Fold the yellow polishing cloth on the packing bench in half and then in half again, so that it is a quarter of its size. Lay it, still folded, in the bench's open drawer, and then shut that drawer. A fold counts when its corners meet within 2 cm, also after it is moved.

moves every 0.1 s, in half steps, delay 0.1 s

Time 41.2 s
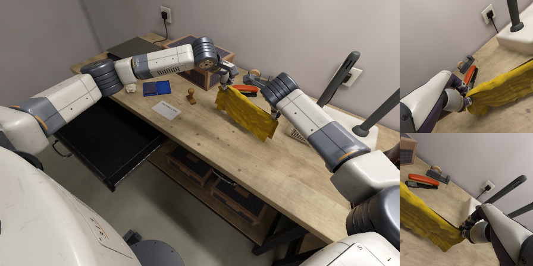C550 R571616368510599510568486572000t514539625i524549625m506550626r490543556l478542551e569567263 L531616406509599509432513428000t516462625i524450625m507451626r490457556l478458551e428587374

hold
hold
hold
R500500500
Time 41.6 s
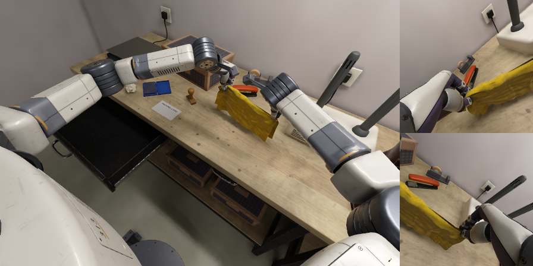C550 R571616368510599510568486572000t514539625i524549625m506550626r490543556l478542551e569567263 L531616406509599510432513428000t516462625i524450625m507451626r490457556l478458551e428587374

hold
hold
hold
hold
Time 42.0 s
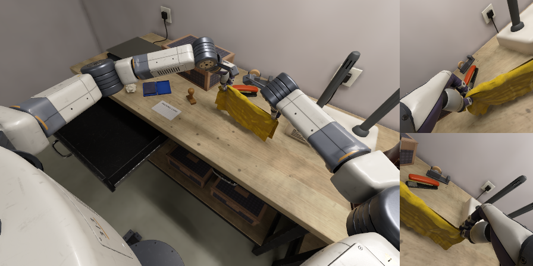C550 R571616368510599510568486572000t514539625i524549625m506550626r490543556l478542551e569567263 L531616406509599510432513428000t516462625i524450625m507451626r490457556l478458551e428587374

hold
R488508488 L488508488
R476520473 L474520473502500498500
R464534461507500493500 L462534461507500493500
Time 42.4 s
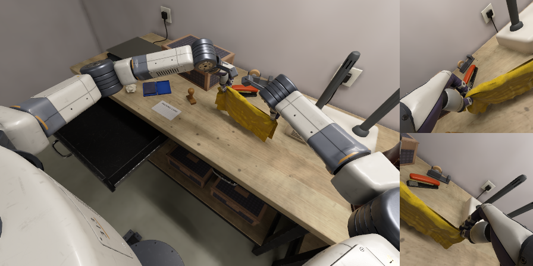C550 R570617366510599510568486572000t514539625i524549625m506550626r490543556l478542551e570567263 L529617404509599510432513428000t516462625i524450625m507451626r490457556l478458551e427588374

R456546451512500488500 L456544453512500488500e432536506
R452554451515500484500 L454554451515500484500
R454558453517500485500 L454558453517500485500
R456562453517500485500 L456564453517502485500
